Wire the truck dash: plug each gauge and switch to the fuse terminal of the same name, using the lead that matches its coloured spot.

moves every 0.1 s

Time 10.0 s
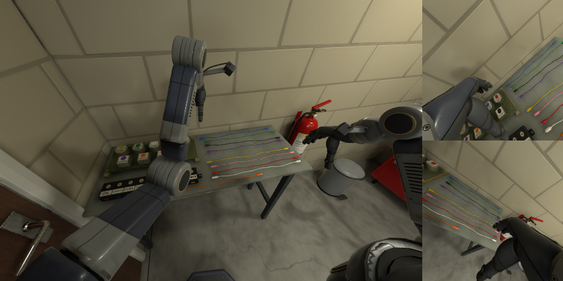C541 R593589336500600500492500600095t515488623i521606624m504606625r487607622l472604602e620591259 L490567372500600500509500400096t515512623i521394624m504394625r487393622l472396602e473578304

R499499499 L499499498
Lm500502500
Li498500500m500519499r500511501l500502501
Li496500500m500544485r500542494l502524507
Li495500500m501556462r502564467l506554496
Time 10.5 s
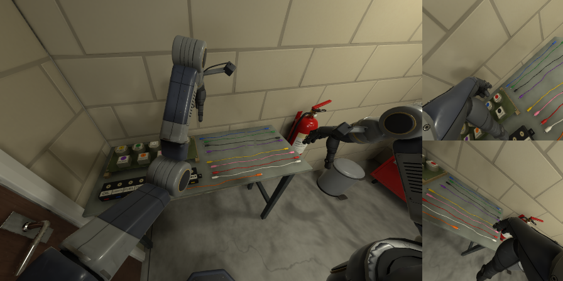C541 R593589336500600500492500600095t515488623i521606624m504606625r487607622l472604602e620591259 L490567372500600500509500400087t515512623i518395624m504426618r487421620l473410608e473578304

Lm502542456r503552448l507562468
Li498500500m502519468r502524453l504539454
hold
Lm501501493l500499484
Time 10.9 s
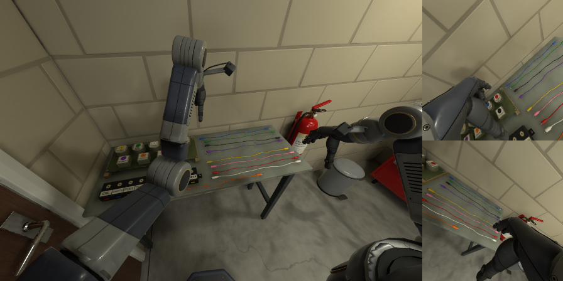C541 R593589336500600500492500600095t515488623i521606624m504606625r487607622l472604602e620591259 L490567372500600500509500400072t515512623i516395624m506457579r490460568l478461564e473578304

Lm500500495r500500498
Rm500498500 Lr500500498l501501497
Ri498500500m500481499r500489501l500498501 Ll501500498
Ri496500500m500456485r500458494l502476507
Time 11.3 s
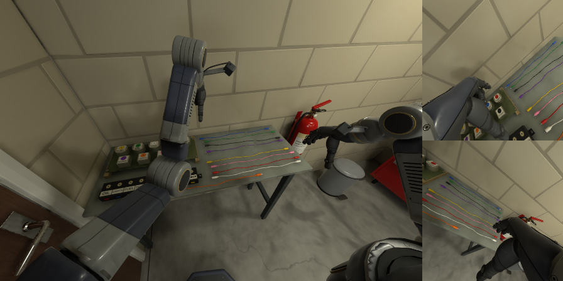C541 R593589336500600500492500600095t515488623i520606624m504595625r487600622l472603603e620591259 L490567372500600500509500400072t515512623i516395624m506456574r490460566l479461560e473578304

Ri495500500m502444462r502436467l506446496
Rm502458456r503448447l507438468
Ri498500500m502481468r502475456l504461454
Rl502488462
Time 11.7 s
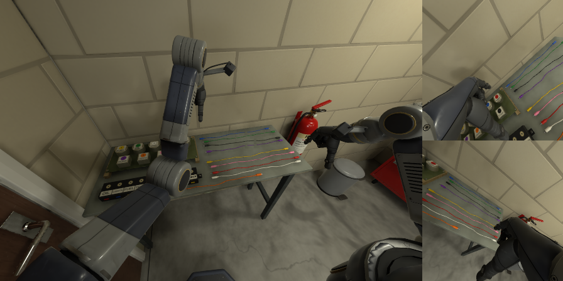C541 R593589336500600500492500600071t515488623i516604624m506544582r490539575l478538577e620591259 L490567372500600500509500400072t515512623i516395624m506456574r490460566l479461560e473578304

Rm500499493
Rt500501500i499499500m500500495r500501495l501501494 Lt500499500i500501500
R494500501t500509501i499491501 L494503496501499499500t500491501i500509501
R487502506501501499500t500513501i500489501l500500499 L486507492502497497500t500489501i500511501
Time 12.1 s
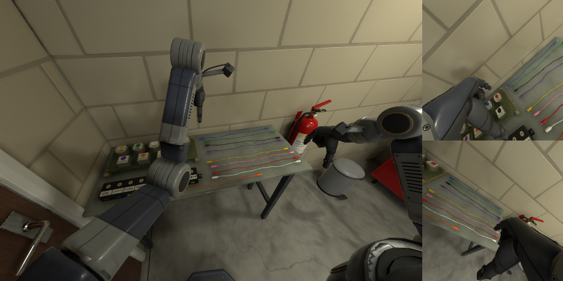C541 R592589337500600500492500600063t515493624i515599625m506544574r490540567l479539560e619591260 L488568371501600501510501400064t515507624i516400625m506456574r490460566l479461560e472580304

R478504511501501498500t500514499i500485496 L476512486504495494500t500486500i500515497
R470505516501501497500t500512494i500487491 L467518481505493492500t500488495i500514490
R462506521501502497500t500513486i501485483 L459523477506492490500t500487487i500515483
R456508525501503497500t500511484i501489486e490491536 L453527472506490488500t501488484i501511486
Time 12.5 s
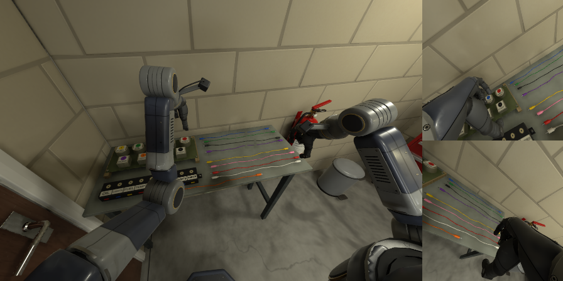C541 R578592346504600501495499600035t515511615i516579612m506544574r490540567l479539560e617590269 L473577363514598510522507403036t516490616i516421612m506456574r490460566l479461560e467595300

R452509527501502496500t501511488i501490492e486489540 L450529470507489487500t501490487i501510492
R451509528501502496500t501512494i501490498e481490543 L449530470507489487500t501487493i501510498
R453510527502503496500t501510498i501489500e476491542 L450529470507489488500i501511500
R456509525502503497500t501510499i500495500e474493538 L453528471507490488500t501489499i501505500
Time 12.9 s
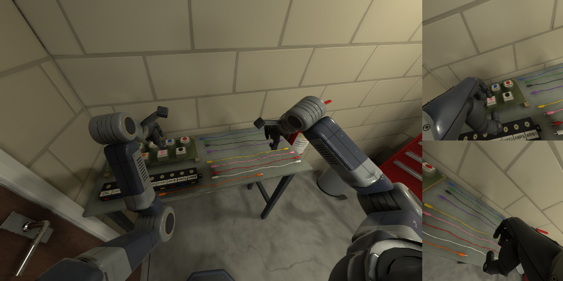C541 R558597358510599502498498600016t517524606i517567608m506543574r490540567l479539560e609585287 L453590350530592525540512409017t517476607i517433608m506457574r490460566l479461560e460615287

R461507522502502497500t501504500i500499500e476492532 L458524474506491489500t500496500i500500499
R467506519501501497500t500502498i501493497m500500499r500500498l500500499 L464521478505492491500t500497498i501506497m500500499r500500499l500500498
R473505515501501498500t500498500i500498500m500500501r500500499l501500500 L471517482504493493500t500505500i500502500m500500501r500500501l500500499
R478504511501501499500t500501500m500500501 L477514486503495494500t500499500i500502501m500500501
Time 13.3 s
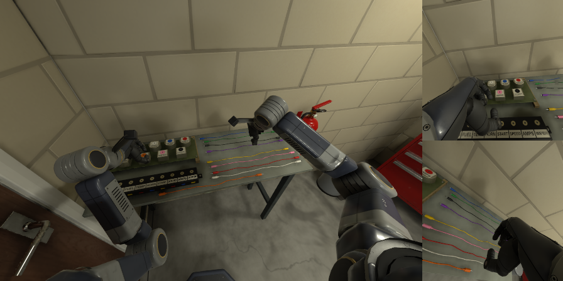C541 R544600367514599503500497600011t517527606i518564607m506543574r490540565l479539559e599582300 L438599342538585536551513415013t517474606i518436607m506457574r490460566l479461559e455626273

R486503507501501499500t501504499i501496499m501500500 L485509490502497496500t501494499i501504499m500500499r500500499
Rt502515495i503486493m500500497r500501498l500500498 Lt502482494i503514493m500500497r500500497l500500498
Rt500503499i500497499m500500499r500501500l499500500 Lt500498500i500502500m500499500r500500499l500500501
Rt500497502i499506502m500500501r500500501l500500501 Lt500504502i499495503m500500501r500500501
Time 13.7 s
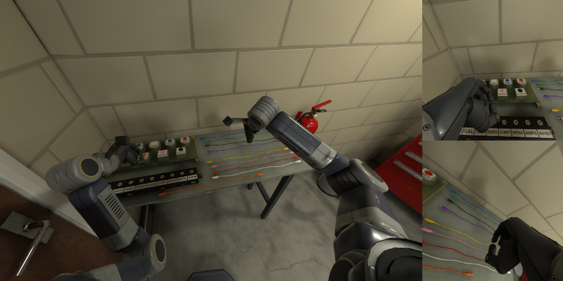C541 R542600368514599503501496600000t518535604i519557604m506543573r490541565l478539559e596581302 L436601340540584538553512416000t518465604i519443605m506456573r490460565l478461559e454628270

Lm500500502
Ri499505502
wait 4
R500499498
R500498498
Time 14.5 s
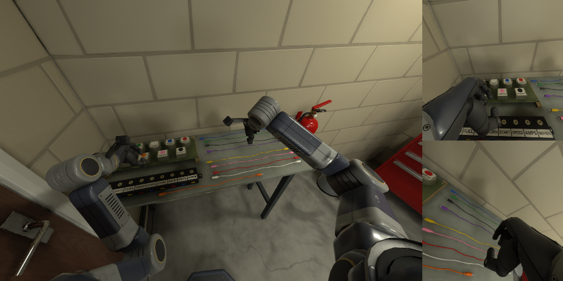C541 R542600368514599504501496600009t518529606i518565608m507543574r490540566l479539560e596581302 L436601340540584537553512416010t518471606i518436608m506457574r490460566l478461560e454628270

hold
hold
hold
B498497502
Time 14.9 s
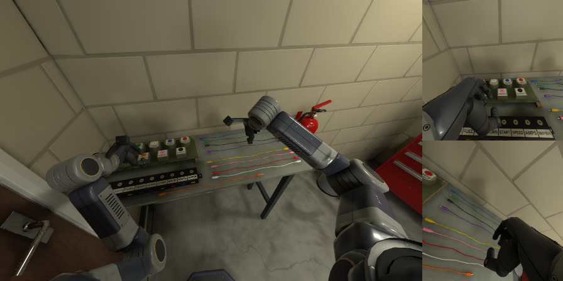C541 R542600368514599504501496600009t518529606i518565608m507543574r490540566l479539560e596581302 L436601340540584537553512416010t518471606i518436608m506457574r490460566l478461560e454628270

B494488508
B488476516
B483465524
B479456529
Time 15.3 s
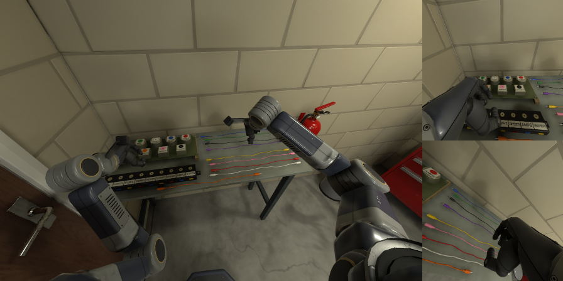C542 R543600368515599504501496600009t518529606i518565608m507543574r490540566l479539560e596581302 L436601340540584537553512416010t518471606i518436608m506457574r490460566l478461560e454628271

B476450533
L501499499 B474446536
B474445538
R499500500 B475447537
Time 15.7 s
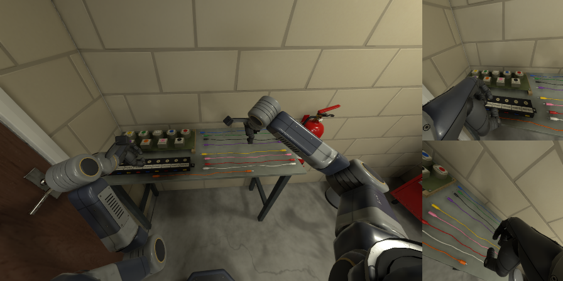C541 R542600368514599504501496600009t518529606i518565608m507543574r490540566l479539560e596581303 L436600340540584537553512416010t518471606i518436608m506457574r490460566l478461560e454628270

B477452533
B480458528
B484467522
B489478515
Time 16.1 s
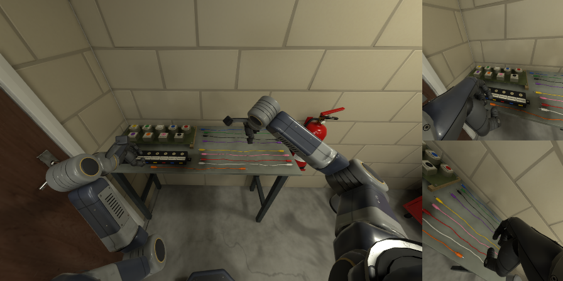C541 R541600369514599504501496600009t518529606i518565608m507543574r490540566l479539560e594581303 L435600341539584537553513416010t518471606i518436608m506457574r490460566l478461560e452628271

B495490507
hold
hold
hold
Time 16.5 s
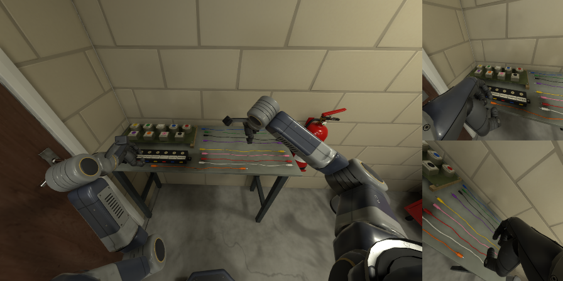C542 R542600368515599503501496600009t518529606i518565608m507543574r490540566l479539560e597581302 L435601340540584537553512416010t518471606i518436608m506457574r490460566l478461560e455628270

hold
hold
hold
hold
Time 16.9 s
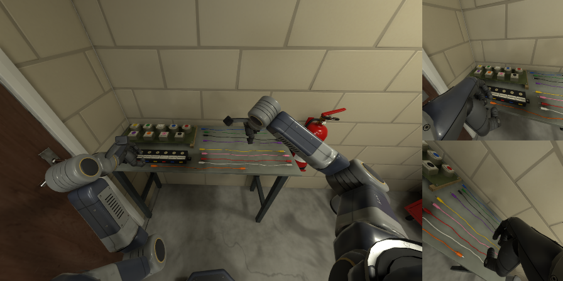C541 R542600368514599504501496600009t518529606i518565608m507543574r490540566l479539560e596581302 L435600340540584537553512416010t518471606i518436608m506457574r490460566l478461560e454628270

hold
hold
R500509498
R501520497
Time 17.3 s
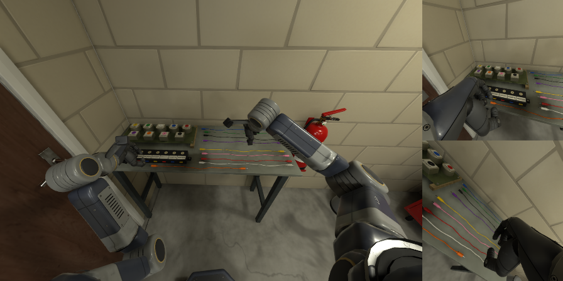C541 R542603368514599503501496600009t518529606i518565608m507543574r490540566l479539560e596582302 L436601340540584537553512416010t518471606i518436608m506457574r490460566l478461560e454628270

R502531497 L501499499
R502540497e503522487 L501499499
R501550497e503525484 L501499499
R502556496500501500500e501528482
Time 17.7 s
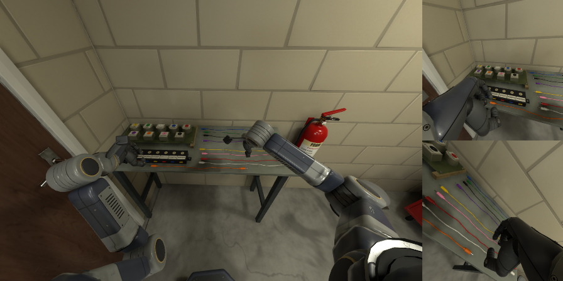C541 R543623367514599503501496600009t518529606i518565608m507543574r490540566l479539560e598592296 L436600340540584537553512416010t518471606i518436608m506457574r490460566l478461560e454628270

R502554496e499527482
R501548496e498524483 L500499499
R502541497e498519486
R501534497e498514489 L501499499
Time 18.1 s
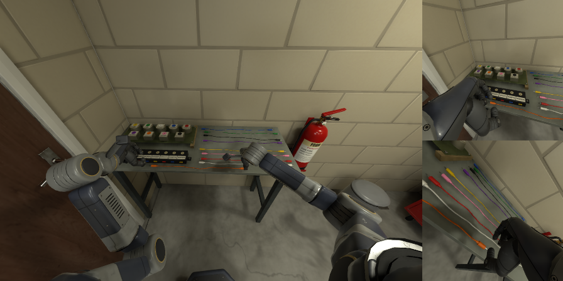C541 R544644366514599503502497600009t518529606i518565608m507543574r490540566l479539560e597603289 L436600340540584537553512416010t518471606i518436608m506457574r490460566l478461560e454628270

R501526498e498510492
R501518498
R500509498
hold
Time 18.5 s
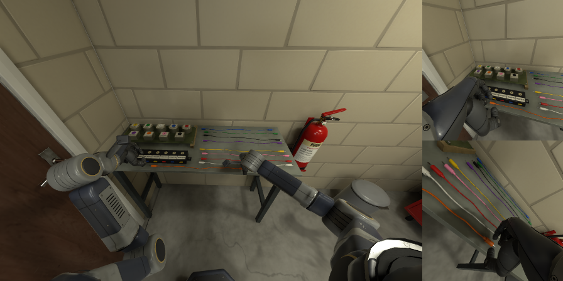C541 R544651366514599503502497600009t518529606i518565608m507543574r490540566l479539560e596606286 L436600340540584537553512416010t518471606i518436608m506457574r490460566l478461560e454628270

hold
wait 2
R499502503500501500500
R498505506500502500500
R497507507
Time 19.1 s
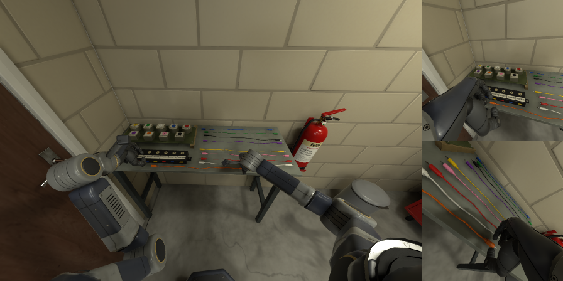C541 R543652367514599503503497600009t518529606i518565608m507543574r490540566l479539560e595607287 L436600340540584537553512416010t518471606i518436608m506457574r490460566l478461560e454628270

R497509505
R498509502
R500509500
R500507499
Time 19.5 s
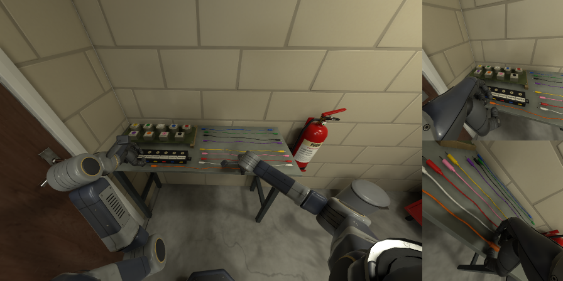C541 R543655369514599503504497600009t518529606i518565608m507543574r490540566l479539560e593608287 L436600340540584537553512416010t518471606i518436608m506457574r490460566l478461560e454628270

R500504499
R500504499
L500500500500499500500
Rt500500501
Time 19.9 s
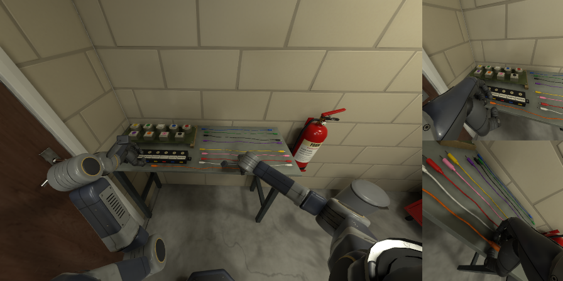C541 R543656369514599503504496600009t518529606i518564607m507543574r490540566l479539560e593608288 L436600341539584538554512417010t518471606i518436608m506457574r490460566l478461560e455628270

hold
hold
Rt500504501i501496501
R500503499500500500500
Rt500504501i500496501
